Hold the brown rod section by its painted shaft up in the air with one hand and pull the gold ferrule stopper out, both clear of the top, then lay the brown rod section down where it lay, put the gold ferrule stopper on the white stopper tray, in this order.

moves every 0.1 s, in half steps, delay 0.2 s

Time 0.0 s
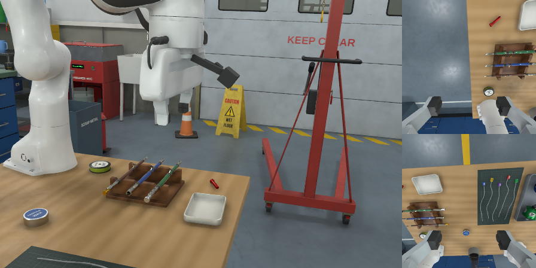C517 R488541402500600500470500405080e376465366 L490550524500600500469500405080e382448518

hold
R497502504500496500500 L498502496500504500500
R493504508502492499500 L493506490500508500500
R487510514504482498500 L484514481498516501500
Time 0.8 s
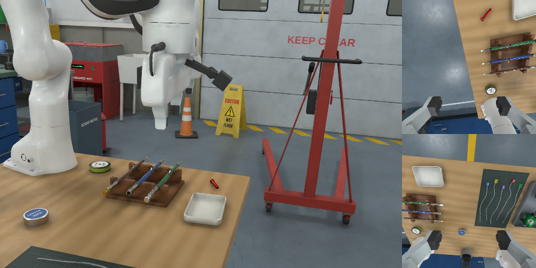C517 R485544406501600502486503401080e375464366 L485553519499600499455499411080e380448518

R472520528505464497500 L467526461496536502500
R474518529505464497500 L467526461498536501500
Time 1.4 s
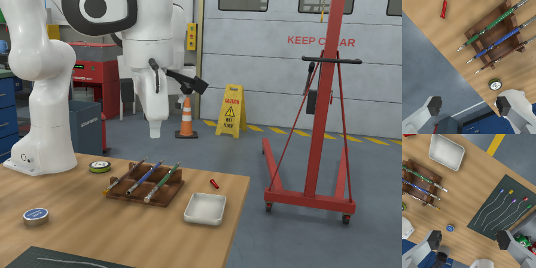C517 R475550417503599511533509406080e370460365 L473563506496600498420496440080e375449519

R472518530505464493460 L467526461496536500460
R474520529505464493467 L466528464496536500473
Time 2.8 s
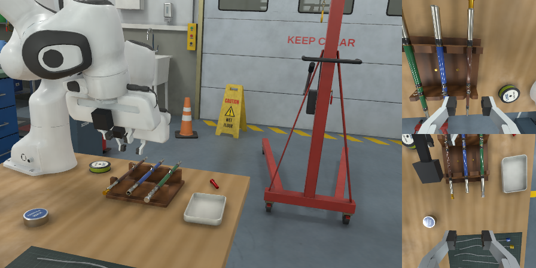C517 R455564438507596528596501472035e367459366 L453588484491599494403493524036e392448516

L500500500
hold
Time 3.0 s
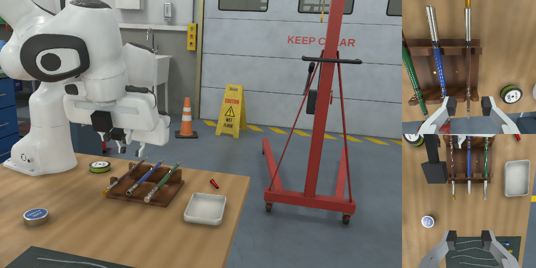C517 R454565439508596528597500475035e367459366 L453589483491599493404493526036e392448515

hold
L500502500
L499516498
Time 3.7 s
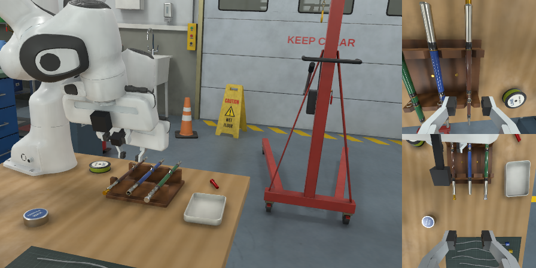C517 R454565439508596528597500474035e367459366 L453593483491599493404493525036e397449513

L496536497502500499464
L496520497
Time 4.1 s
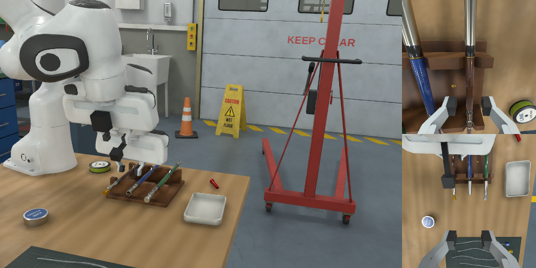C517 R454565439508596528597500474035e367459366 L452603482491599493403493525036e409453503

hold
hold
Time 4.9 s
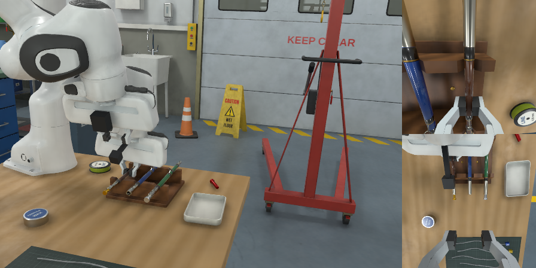C517 R454565439508596528597500474035e367459366 L452604482491599494403493525008e410454501

R511508539 L503462501
R510512546 L512438505498500496500
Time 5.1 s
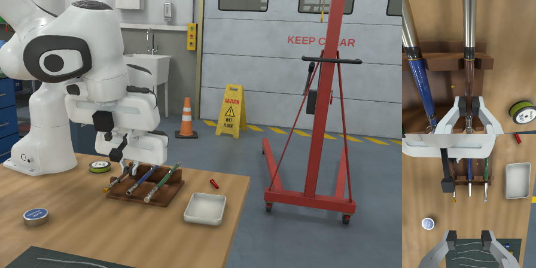C517 R455565441508596528597500474035e368460367 L452602482491599494403493525008e409453503

R512512546 L522422513497500495500
R511510544 L541422524497500495500
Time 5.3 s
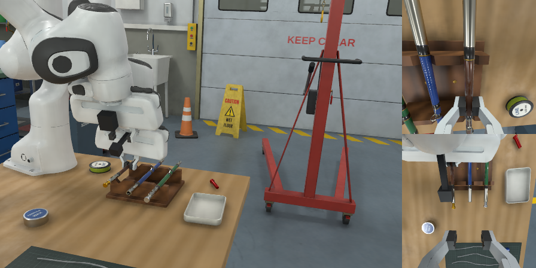C517 R456566446507596528597500474035e370462369 L453597482492599494403493525008e404451507

R509508536 L558434531497502495500
R506504524 L558450531497500495500
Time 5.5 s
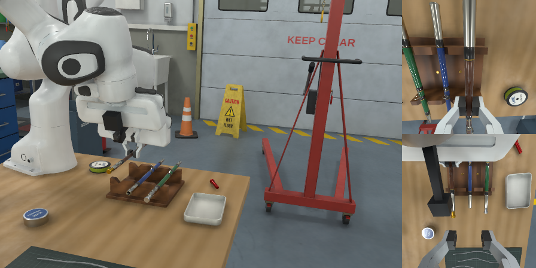C517 R457567451507596528597500474035e373464371 L456588484494600493403496525008e395449515

R504502512 L545466526500500496500
R504500503 L528482515
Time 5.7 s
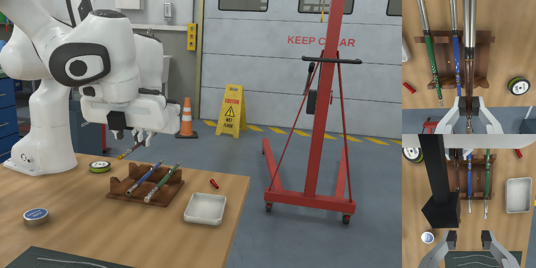C517 R458568455507596528597500474035e375466373 L463581488496600492403498526008e389448519

L514492506
hold
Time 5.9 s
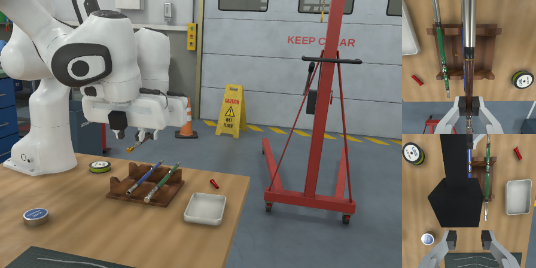C517 R459568456507596528597500474035e375467374 L467578490498600492403500526008e388448521

R500500500
L500500500
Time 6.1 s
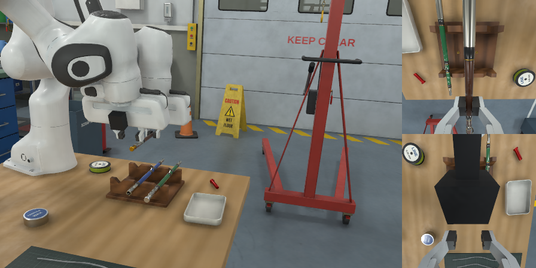C517 R459568456507596528597500474035e375467374 L468578491498600492403500526008e388448521

hold
R501502502
R503512505
R503524510
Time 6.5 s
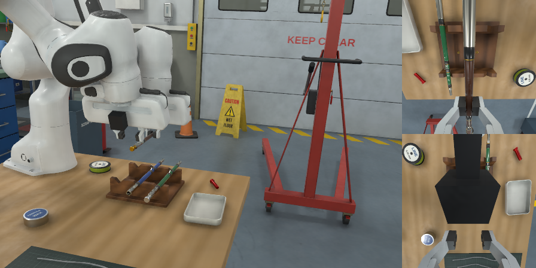C517 R459568456508596528597500474035e375467374 L468578491498600492403500526008e388448521

R502532513
R502532513500500500464
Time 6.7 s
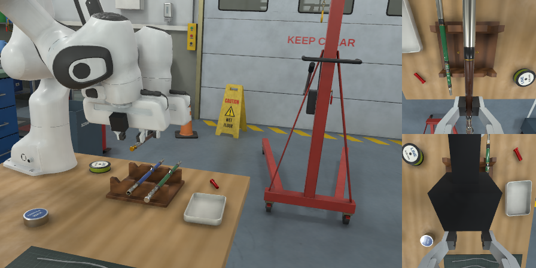C517 R459570457508596528597500474035e376468375 L468578491498600492403500526008e388448521

R502526508e505514515
R502514504
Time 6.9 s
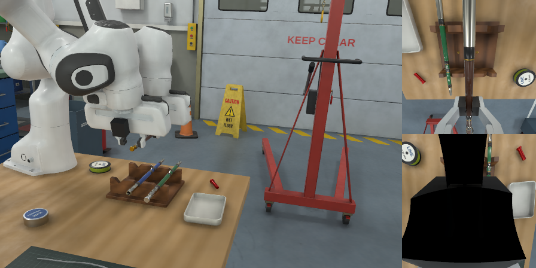C517 R459574458507596528597500474035e378470376 L468578491498600492403500526008e388448521

R501504502
hold
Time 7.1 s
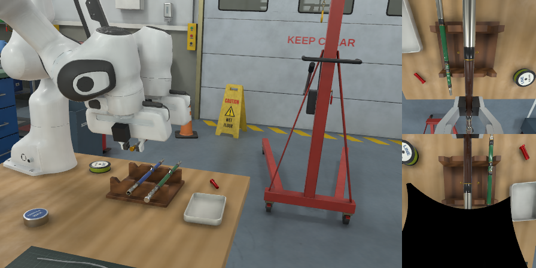C517 R460576459507596528597500474017e379471378 L468578491498600492403500526008e388448521

hold
hold
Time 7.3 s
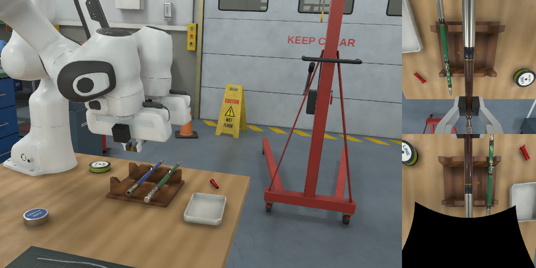C517 R460576459507596528597500474010e379472378 L468578491498600492403500525008e388448521

R500500500
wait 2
R500500496
R498500492
R496500484
R495502473
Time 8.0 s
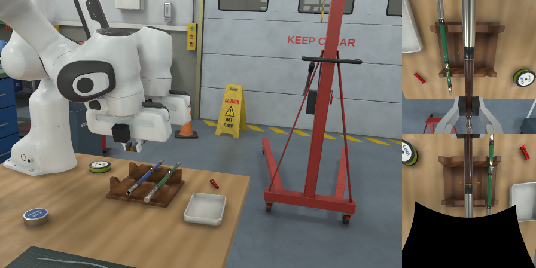C517 R460576459507596528597500474010e379471378 L468578490498600492403500525008e388448521

R495502469
R494502467
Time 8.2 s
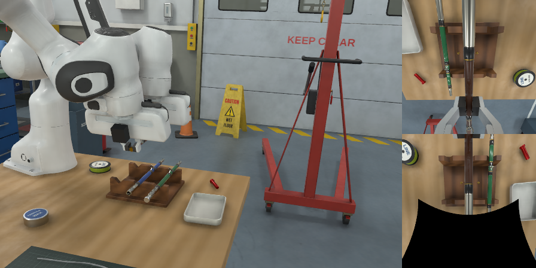C517 R459576457508595529597500474011e378470377 L468578490498600492403500526008e388448521

R493500465
R492500466
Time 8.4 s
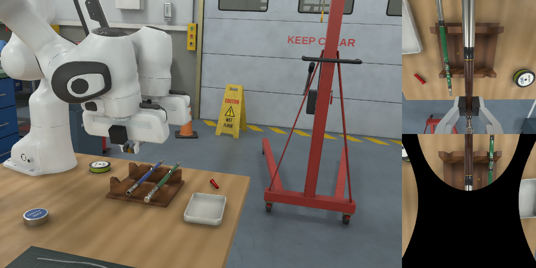C517 R458577455508596529597500474011e378470376 L468578490498600492403500526008e388448521

R492500475
R495500485
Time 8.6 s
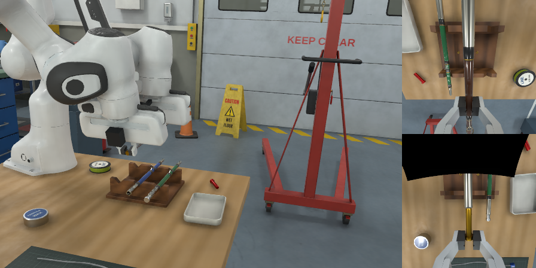C517 R458577451508596528597500474011e377468374 L468578491498600492403500526008e388448521

hold
hold
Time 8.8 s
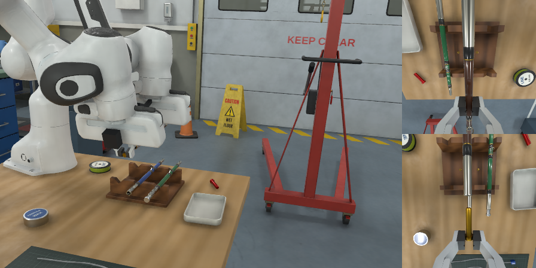C517 R457577448508596529597500474011e376467373 L468578491498600492403500526008e388448521

R502500499
hold
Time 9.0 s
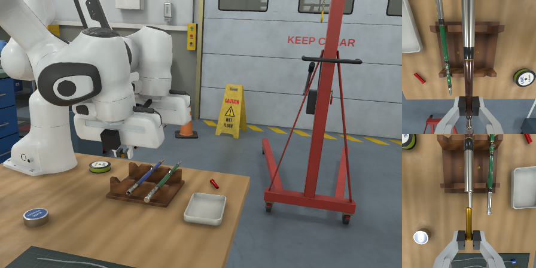C517 R457577447508596528597500474011e376467372 L468578491498600492403500526008e388448521

L499500498
L488508495
R502500499 L475518486501500502500
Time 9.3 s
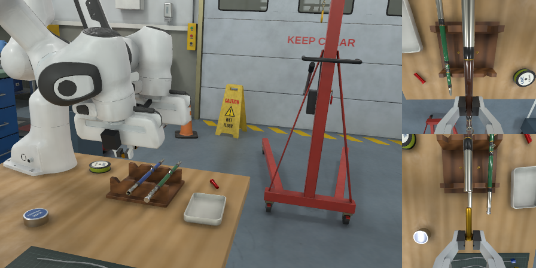C517 R457577447507596528597500474011e376467372 L468578490498600492403500526008e388448521

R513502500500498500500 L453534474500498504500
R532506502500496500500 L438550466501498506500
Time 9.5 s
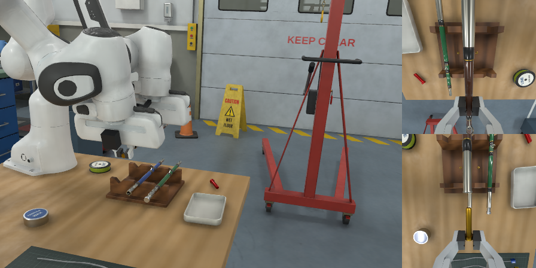C517 R457577447507596528597500474011e376467372 L467578490498600492403500526008e388448521

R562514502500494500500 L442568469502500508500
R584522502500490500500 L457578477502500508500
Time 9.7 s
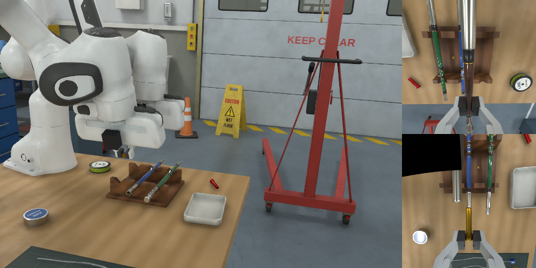C517 R458577447507596528597500475011e376467372 L462582487496600492403498525008e389448520

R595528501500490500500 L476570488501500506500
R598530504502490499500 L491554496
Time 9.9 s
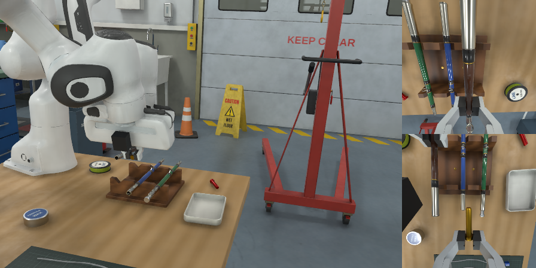C517 R464578448507596528597500477011e381471373 L456589484494600493403496525008e394448516

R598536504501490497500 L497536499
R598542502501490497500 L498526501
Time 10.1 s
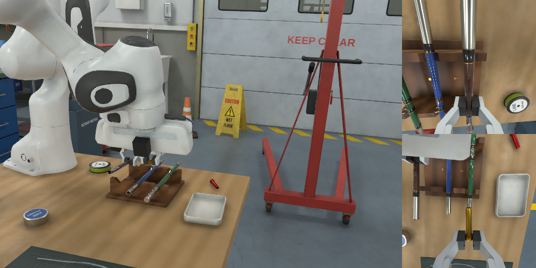C517 R475581448505596528598501482011e387478374 L452597482491599493403493524008e403450508

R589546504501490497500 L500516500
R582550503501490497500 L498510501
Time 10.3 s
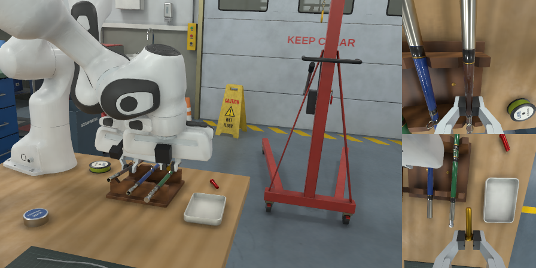C517 R486585448503596528599501486011e394487375 L452601482491599493403493525008e407452503

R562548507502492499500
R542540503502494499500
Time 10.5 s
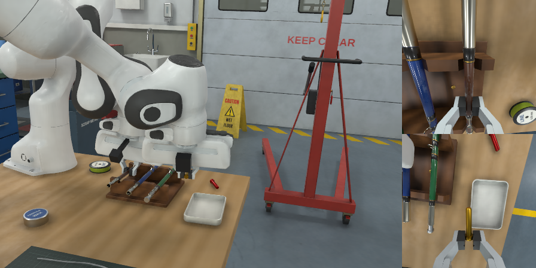C517 R496590448502596528600501490011e400498376 L452603482491599494403493525008e409453501

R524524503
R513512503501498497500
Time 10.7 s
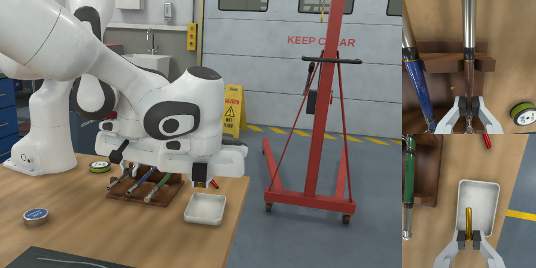C517 R503595448501596529600501494011e403510378 L452603482491599494403493525008e410454501

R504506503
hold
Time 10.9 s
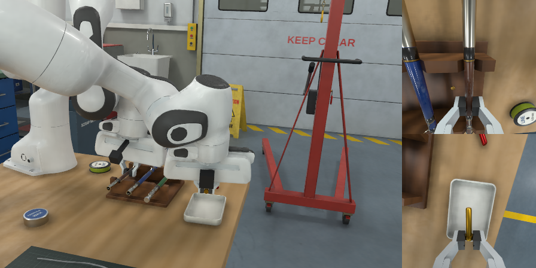C517 R506598448501596529600501495011e404516379 L452604482491599494403493525008e410454501

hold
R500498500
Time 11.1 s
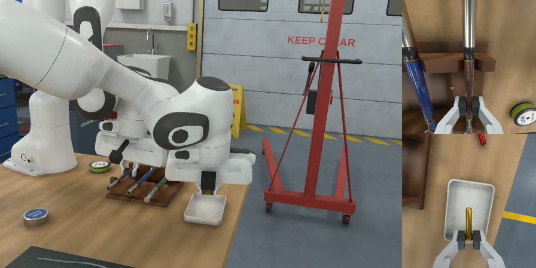C517 R506599448501596529600500496011e405517379 L452604482491599494403493525008e410454501

L500500500498500501528
hold
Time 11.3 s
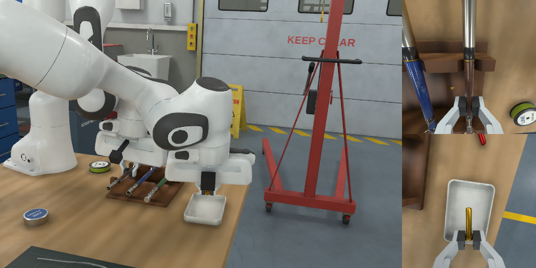C517 R506599449502596529600500496011e405517379 L452604482491599494403493525008e410454501

hold
hold
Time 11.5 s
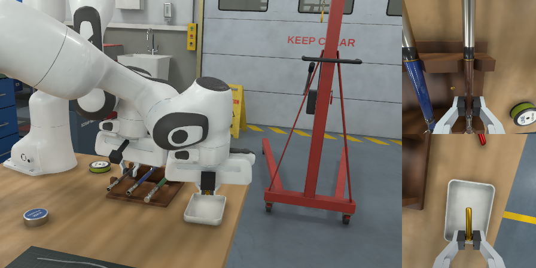C517 R506599449501596529600500496011e405517379 L452604482491599494403493525018e410454501

R500502500
R498514501 L500494500
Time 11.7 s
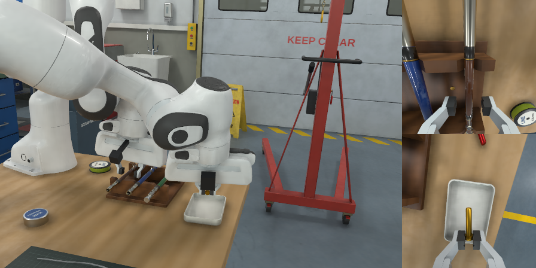C517 R506599449501596529600500496011e405517379 L452604482491599493403493525036e410454501

R496528500 L503486501
R496544500 L504468503
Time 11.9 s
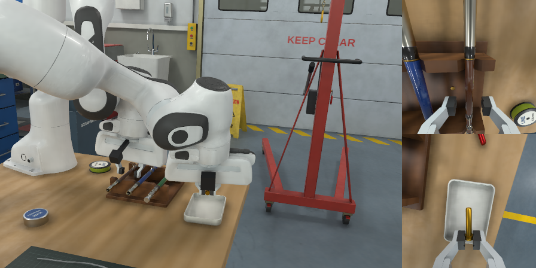C517 R506600449501596529600500496011e405518379 L452603482491599493403493525036e409453501

R497548499 L504448503
R498540501 L504424503
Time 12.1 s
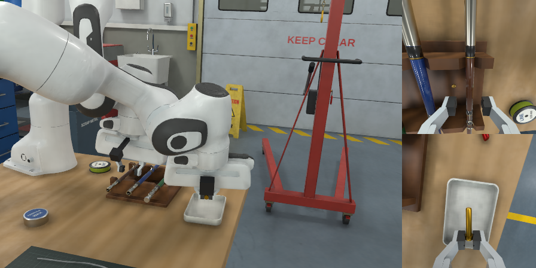C517 R506603449501596529600500496011e405518379 L452601482491599493403493525036e408453502

R500524500 L504412503
R500514500 L502428504
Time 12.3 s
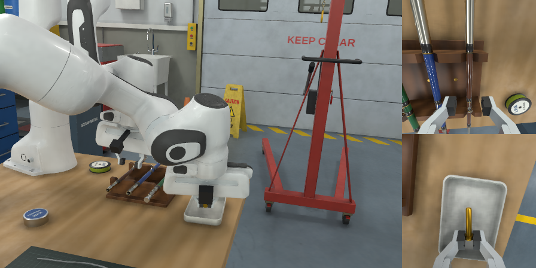C517 R505608448501596529600500496011e405522379 L453595482491599493403493525036e402450509

R502508499 L501456502
R500504500 L500480500
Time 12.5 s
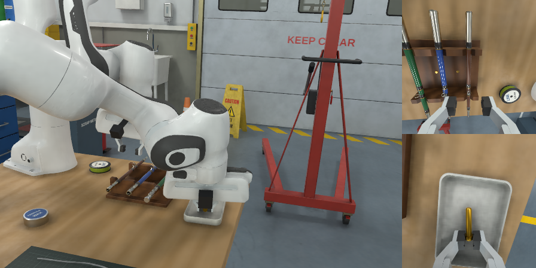C517 R505610448501596529600500496011e405524380 L453585483492599493403494525036e391448518

hold
L500500500
